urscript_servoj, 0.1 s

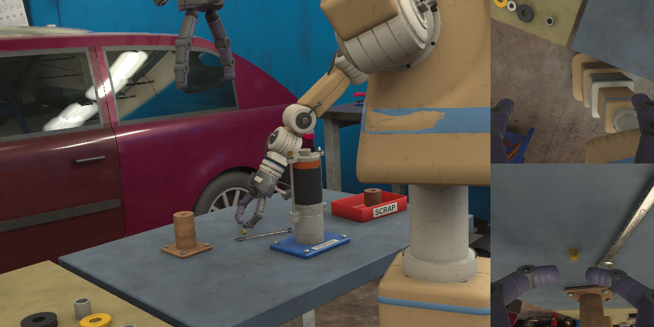R joints 77 38 -122 73 -14 5 -6, 519 -252 21, 39 41 -82, -72 69 0, 25, tips 0 -21 130, 0 21 131. L joints 159 29 -122 115 -71 54 -101, 301 239 426, 0 0 -100, 0 -100 0, 126, tips 0 75 146, 0 -74 147. Torso joints 563. Base. Camera -159 1047 470, 44 -88 -19, -90 -43 -7
servoj([1.3509, 0.6618, -2.1354, 1.2731, -0.2458, 0.0887, -0.1013]) # right
rq_move(204) # right
set_thumb([0.000, -0.021, 0.130]) # right
set_index([0.000, 0.021, 0.131]) # right
servoj([2.7682, 0.4987, -2.1356, 2.0150, -1.2374, 0.9430, -1.7664]) # left
rq_move(0) # left
set_thumb([0.000, 0.075, 0.146]) # left
set_index([0.000, -0.074, 0.147]) # left
set_torso([0.563])
set_base([0.000, 0.000, 0.0000])

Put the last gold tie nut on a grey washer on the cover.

servoj([1.3401, 0.6549, -2.1342, 1.2617, -0.2396, 0.0896, -0.1034]) # right
rq_move(203) # right
set_base([0.000, 0.000, -0.0001])
